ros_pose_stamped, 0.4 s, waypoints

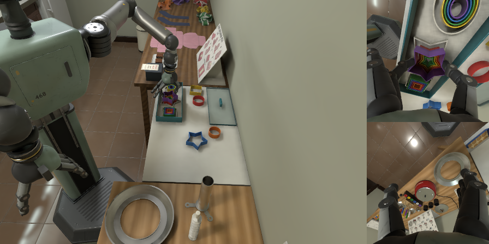R 439 -205 356, 0 0 -100, 0 100 0, 126, tips 0 -75 145, 23 74 147, 0 74 147, -23 74 147. L 159 581 68, 1 -6 -100, 57 82 -4, 55, tips 0 39 145, 23 -97 134, 0 -34 147, -23 -92 137. Base. Camera 860 -241 896, -41 58 -70, 79 61 5
right_pose: {position: {x: 0.4390, y: -0.2047, z: 0.3557}, orientation: {x: 0.000, y: -1.000, z: 0.000, w: 0.001}}
right_gripper: {position: 0.1261}
right_thumb: {thumb_x: 0.0000, thumb_y: -0.0753, thumb_z: 0.1451}
right_index: {index_x: 0.0230, index_y: 0.0736, index_z: 0.1467}
right_middle: {middle_x: 0.0000, middle_y: 0.0736, middle_z: 0.1467}
right_ring: {ring_x: -0.0230, ring_y: 0.0736, ring_z: 0.1467}
left_pose: {position: {x: 0.1586, y: 0.5814, z: 0.0684}, orientation: {x: 0.296, y: 0.955, z: -0.027, w: 0.012}}
left_gripper: {position: 0.0554}
left_thumb: {thumb_x: 0.0000, thumb_y: 0.0388, thumb_z: 0.1453}
left_index: {index_x: 0.0230, index_y: -0.0974, index_z: 0.1338}
left_middle: {middle_x: 0.0000, middle_y: -0.0343, middle_z: 0.1467}
left_ring: {ring_x: -0.0230, ring_y: -0.0925, ring_z: 0.1365}
base: {forward: 0.0000, left: 0.0000, turn_left: 0.000}

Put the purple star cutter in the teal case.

right_pose: {position: {x: 0.4392, y: -0.2049, z: 0.3556}, orientation: {x: 0.000, y: -1.000, z: 0.000, w: 0.000}}
left_pose: {position: {x: 0.1594, y: 0.5813, z: 0.0460}, orientation: {x: 0.296, y: 0.955, z: -0.026, w: 0.012}}
left_gripper: {position: 0.0412}
left_thumb: {thumb_x: 0.0000, thumb_y: 0.0368, thumb_z: 0.1451}
left_index: {index_x: 0.0230, index_y: -0.0976, index_z: 0.1337}
left_middle: {middle_x: 0.0000, middle_y: -0.0302, middle_z: 0.1461}
left_ring: {ring_x: -0.0230, ring_y: -0.0926, ring_z: 0.1364}
base: {forward: 0.0001, left: 0.0002, turn_left: -0.001}
